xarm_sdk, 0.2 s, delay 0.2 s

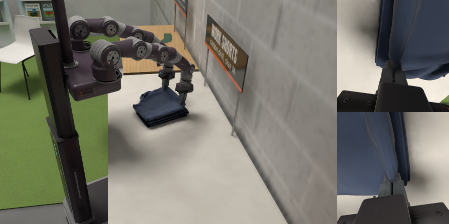R 537 -83 887, -13 1 -99, 99 -2 -13, 8. L 539 124 887, -16 0 -99, -99 1 16, 8. Base. Camera -376 -1421 1857, 44 72 -54, 86 -51 2
right.set_servo_cartesian([537.5, -82.7, 886.9, -172.3, -0.2, 88.6])
right.set_gripper_position(71)
left.set_servo_cartesian([538.6, 124.3, 886.5, 171.1, 0.1, -90.6])
left.set_gripper_position(69)
base.move(0.0, 0.0, 0.0)

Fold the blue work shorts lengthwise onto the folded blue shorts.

right.set_servo_cartesian([539.1, -83.8, 882.6, -172.8, 0.2, 89.0])
right.set_gripper_position(48)
left.set_servo_cartesian([540.4, 124.1, 883.7, 171.6, 0.5, -90.6])
left.set_gripper_position(55)
base.move(-0.1, 0.0, 0.0)
